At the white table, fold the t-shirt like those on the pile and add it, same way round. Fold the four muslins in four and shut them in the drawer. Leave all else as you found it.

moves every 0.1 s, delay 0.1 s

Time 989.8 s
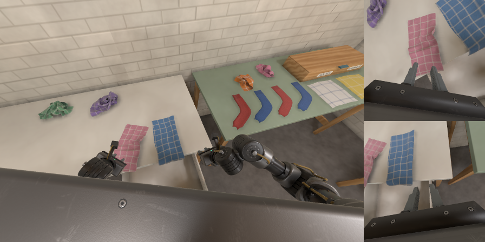C557 R530667313472583547590506543027e609630268 L429663303487587548584536459033e421634204 E506557

hold
B497500503
B488500514
B473499530
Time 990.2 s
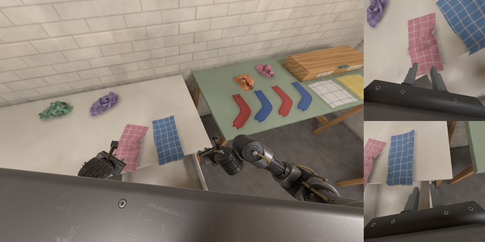C557 R530667313472584547590506543027e609630267 L429663302487587548584535459033e421634202 E506557

L498499496 B459498546
B449497556
R498498495 B443497562
B442497563
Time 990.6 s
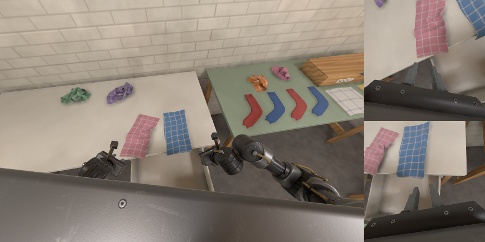C557 R530667313472584547590506543027e609630268 L428663302487587548584535459033e421634203 E506557

B444497562
B450497555
B460498543
B473499528
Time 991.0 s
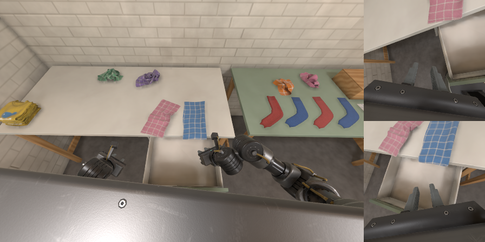C557 R530667314472583547590506543027e608630268 L428663303487587548584535459033e421634202 E506557

B488500512
R502501504 L502501505
hold
R501501502500500500500
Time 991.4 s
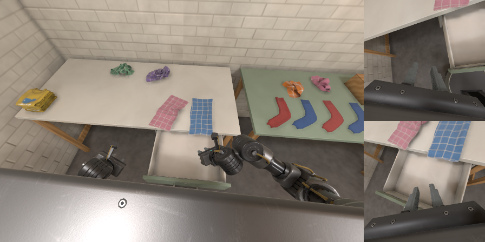C557 R530667314472583548590506543027e609630269 L429663303487587548584535459033e421634205 E506557

hold
hold
hold
hold
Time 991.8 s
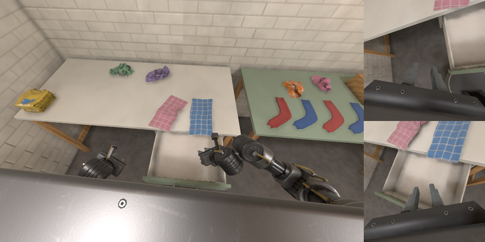C557 R530667313472583548590506543027e609630269 L429663303487587548584535459033e421634205 E506557

hold
hold
hold
E496500
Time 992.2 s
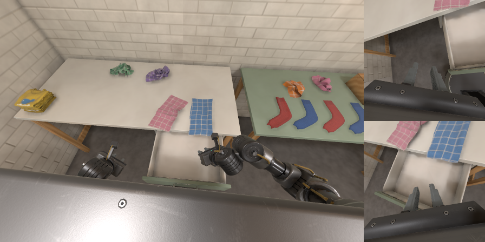C557 R530667313472583547590506543027e609630268 L429663302487587548584535459033e421634204 E506557

E485500
E475500
E477500
hold
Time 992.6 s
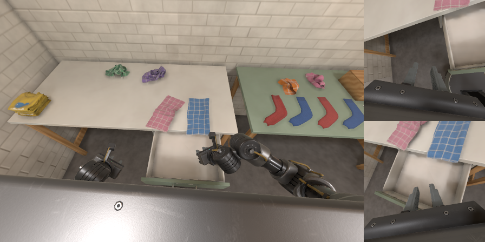C557 R525667315469583546587506549027e607630274 L424663297484587547587535465033e423634199 E502557

hold
hold
hold
hold
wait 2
